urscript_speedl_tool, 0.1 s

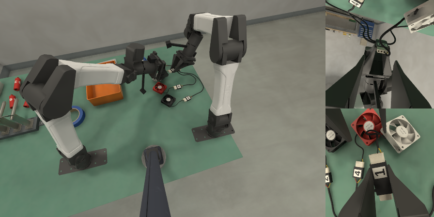R 56 538 531, -38 88 -29, -51 6 86, 24. L 7 524 494, 79 36 49, -53 2 85, 45. Camera 627, 0 88 48, 100 0 0

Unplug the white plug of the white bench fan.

speedl(in_tool([0.000, 0.000, 0.000, 0.00, 0.00, 0.00]), a=5) # right
rq_move(188) # right
speedl(in_tool([-0.010, 0.002, 0.001, 0.00, 0.00, 0.00]), a=5) # left
rq_move(102) # left
